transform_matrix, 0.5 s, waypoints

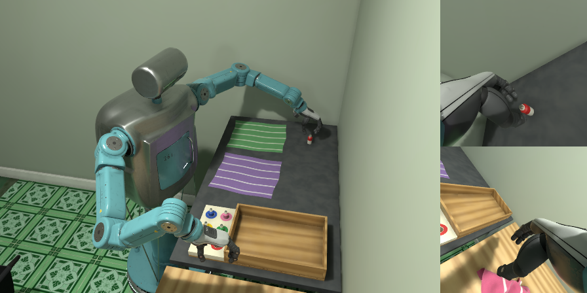R 576 -323 210, 0 0 -100, 79 61 0, 65, tips 15 7 125, 21 87 125, 4 87 125. L 474 629 73, 0 -1 -100, -76 -64 0, 39, tips 15 -20 124, 21 -73 126, 4 -74 125. Base. Camera 982 -846 1072, -48 66 -58, 83 56 -4
right matrix: -0.613 0.790 0.003 0.576 0.790 0.613 -0.001 -0.323 -0.002 0.002 -1.000 0.210; gripper: 0.065; thumb: 0.015 0.007 0.125; index: 0.021 0.087 0.125; middle: 0.004 0.087 0.125
left matrix: 0.644 -0.765 0.000 0.474 -0.765 -0.644 -0.006 0.629 0.004 0.004 -1.000 0.073; gripper: 0.039; thumb: 0.015 -0.020 0.124; index: 0.021 -0.073 0.126; middle: 0.004 -0.074 0.125
base: 0.000 0.000 0.000

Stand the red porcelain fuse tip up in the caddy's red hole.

right thumb: 0.015 0.008 0.125; index: 0.021 0.088 0.125; middle: 0.004 0.088 0.125
left matrix: 0.643 -0.766 0.001 0.475 -0.766 -0.643 -0.001 0.625 0.001 0.000 -1.000 0.048; gripper: 0.030; thumb: 0.015 -0.025 0.124; index: 0.021 -0.067 0.126; middle: 0.004 -0.069 0.125
